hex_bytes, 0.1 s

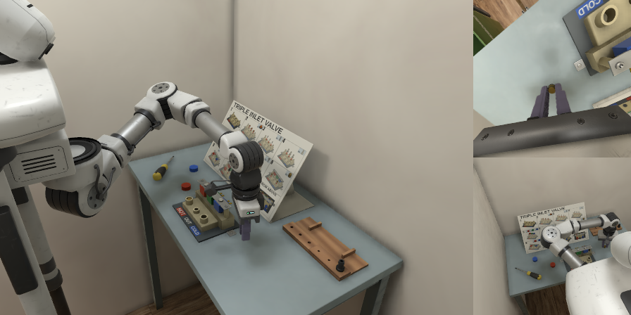R 28 589 694, 1 100 1, -20 0 98, 14. Base. Camera 646, 1 47 88, 100 -1 0

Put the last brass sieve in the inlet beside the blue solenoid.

8D48AB7AF80180280FED7800800800
